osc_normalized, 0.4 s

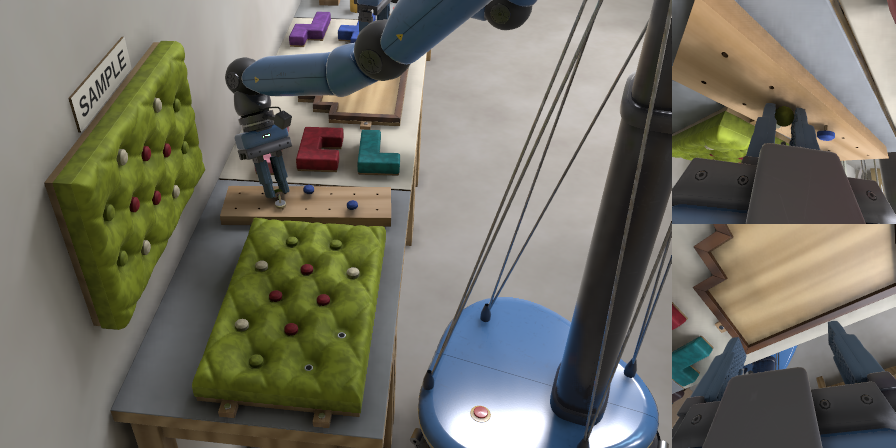R 506 -258 159, 0 0 -100, 0 -100 0, 94. L 529 221 41, -38 31 -87, -57 -82 -5, 21. Base. Camera -65 1231 886, 33 -71 -63, -92 -40 -3

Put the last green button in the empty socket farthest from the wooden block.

[0.000, 0.000, 0.000, 0.000, 0.000, 0.000, -1.00, 0.021, -0.012, 0.044, 0.000, 0.000, 0.000, 1.00, 0.000, 0.000, 0.000]
